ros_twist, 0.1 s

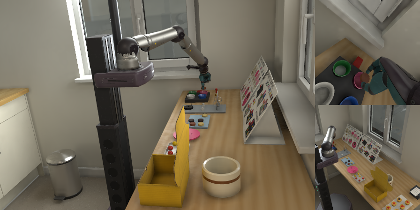R 342 654 79, 0 0 -100, -5 100 0, 16, tips 15 25 125, 15 69 125, 7 44 68, -10 41 61, -22 40 55. Base. Camera 692 -1524 719, -30 90 -32, 96 28 -10

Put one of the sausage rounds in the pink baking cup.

twist: {linear: {x: 0.004, y: -0.009, z: -0.073}, angular: {x: 0.00, y: 0.00, z: 0.00}}
gripper: {position: 0.001}
thumb: {thumb_x: 0.000, thumb_y: 0.000, thumb_z: 0.000}
index: {index_x: 0.000, index_y: 0.000, index_z: 0.000}
middle: {middle_x: 0.000, middle_y: 0.000, middle_z: 0.000}
ring: {ring_x: 0.000, ring_y: 0.000, ring_z: 0.000}
little: {little_x: 0.000, little_y: 0.000, little_z: 0.000}
cmd_vel: {linear: {x: 0.000, y: 0.000}, angular: {z: 0.00}}
